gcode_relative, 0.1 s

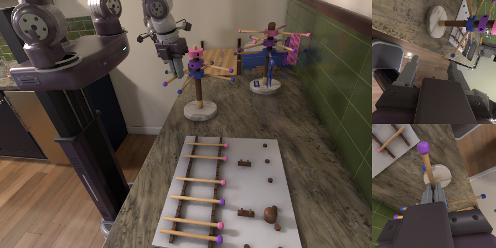R 382 -41 233, 9 15 -99, -91 42 -2, 8. L 257 266 203, 37 -67 -64, 12 -65 75, 66. Base. Camera 537 -739 508, -18 80 -57, 98 14 -11

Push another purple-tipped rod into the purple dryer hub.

T1 G91 G1 X1.7 Y5.3 Z-0.3 A-0.1 B-0.2 C-0.7 S0.0
